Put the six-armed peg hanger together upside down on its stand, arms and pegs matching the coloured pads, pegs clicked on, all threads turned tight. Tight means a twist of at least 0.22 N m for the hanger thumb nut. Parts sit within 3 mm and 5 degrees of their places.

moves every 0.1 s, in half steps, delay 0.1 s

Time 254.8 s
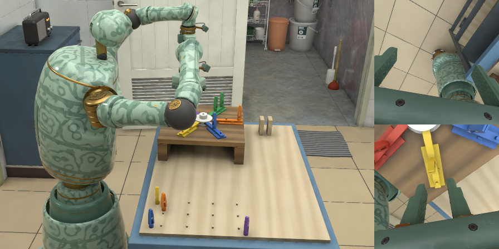C527 R501669610500600501586500450030e493640543 L503664741500600500521500402110e438623771

R460526383500472500500
R458530376498472500494
R458530376498472500500
R457532378500470500500
R459532378500470502500
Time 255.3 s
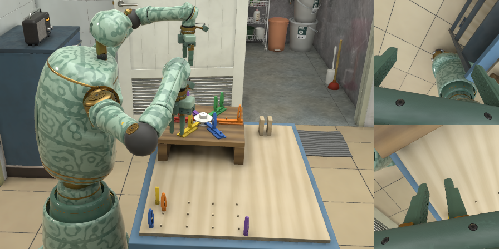C527 R491677578501600501597500474024e461649517 L503664741500600500521500402110e438623771

R460532376498470502500
R458532376498470500500e354544476
R457532378498470500500e350524492
R463540389498474500500
R470546405496478499500
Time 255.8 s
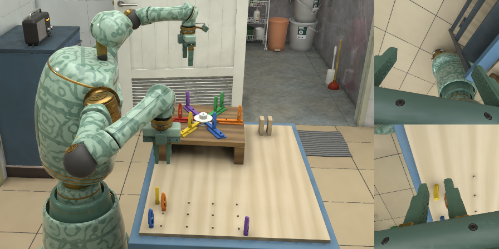C527 R480686546500600501600500501024e422657511 L503664741500600500521500402110e438624771

R480548440498486500500
R492544472498494500500
R498526489
R498508498
hold
